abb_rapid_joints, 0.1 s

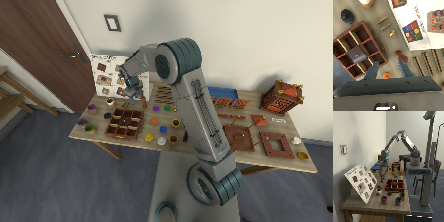R joints -39 41 12 89 -10 49 -13, 452 431 141, 2 5 -100, 93 -38 0, 56. Torso joints 559. Base. Head 9 56. Camera -6 162 738, 55 9 -83, 16 -99 0
MoveAbsJ [-38.9,40.9,12.4,88.7,-9.7,48.5,-13.4], vmax, fine, tool0;
g_MoveTo 56.3;
Set_torso [558.5];
Set_base [0.0,0.0,0.0];
Set_head [9.3,56.0];

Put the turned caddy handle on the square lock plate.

MoveAbsJ [-34.4,43.6,15.7,84.7,-12.8,52.4,-28.2], vmax, fine, tool0;
